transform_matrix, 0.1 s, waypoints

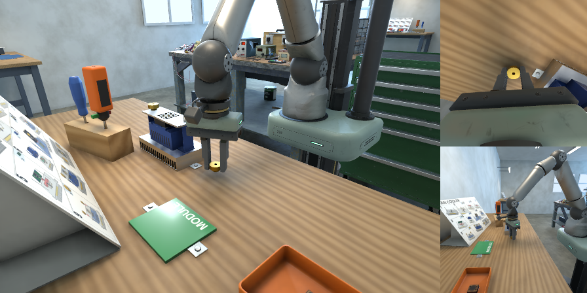R 519 70 25, 0 0 -100, 47 -88 0, 27. Base. Camera 875 474 321, -61 -67 -42, -73 68 -2
matrix: 0.881 0.474 -0.001 0.519 0.474 -0.881 -0.001 0.070 -0.002 0.001 -1.000 0.025; gripper: 0.027
base: 0.000 0.000 0.000

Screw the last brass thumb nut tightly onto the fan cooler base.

matrix: 0.881 0.474 0.000 0.520 0.474 -0.881 -0.001 0.068 -0.001 0.001 -1.000 0.067; gripper: 0.000
base: 0.000 -0.001 0.000
